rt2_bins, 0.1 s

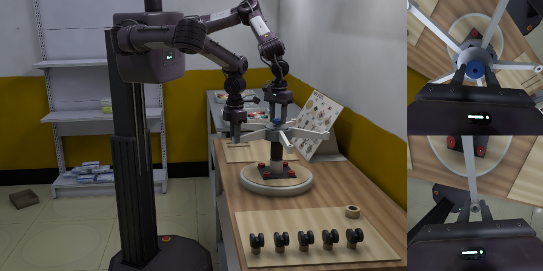R 415 -39 222, 0 -1 -100, 73 -68 0, 24. L 544 102 273, 0 0 -100, -92 40 0, 44. Base. Camera 937 -1384 693, -42 86 -30, 90 43 -3

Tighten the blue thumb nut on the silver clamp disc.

0 128 128 128 128 128 128 207 128 128 128 128 128 91 125 128 128 128
